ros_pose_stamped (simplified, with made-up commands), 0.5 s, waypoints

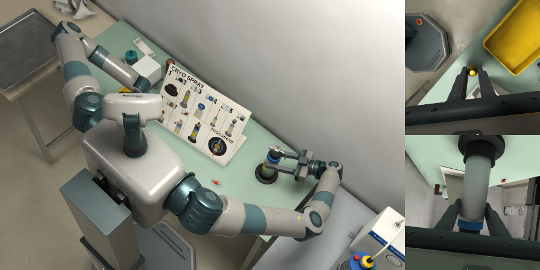R 584 -210 136, -32 89 -34, -94 -34 0, 57. L 387 357 38, 1 0 -100, 64 77 0, 24. Base. Camera -309 -488 1761, 41 30 -86, 67 -74 7
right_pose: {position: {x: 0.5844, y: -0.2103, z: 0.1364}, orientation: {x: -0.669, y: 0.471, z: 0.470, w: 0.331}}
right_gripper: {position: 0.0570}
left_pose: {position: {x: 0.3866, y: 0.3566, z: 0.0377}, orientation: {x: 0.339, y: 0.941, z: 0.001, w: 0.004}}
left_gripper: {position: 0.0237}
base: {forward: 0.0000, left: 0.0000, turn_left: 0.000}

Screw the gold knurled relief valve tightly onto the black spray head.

right_pose: {position: {x: 0.5846, y: -0.2104, z: 0.1365}, orientation: {x: -0.669, y: 0.473, z: 0.470, w: 0.328}}
right_gripper: {position: 0.0444}
left_pose: {position: {x: 0.4195, y: 0.2604, z: 0.1120}, orientation: {x: 0.115, y: 0.993, z: 0.000, w: 0.000}}
left_gripper: {position: 0.0104}
base: {forward: -0.0003, left: -0.0005, turn_left: 0.000}
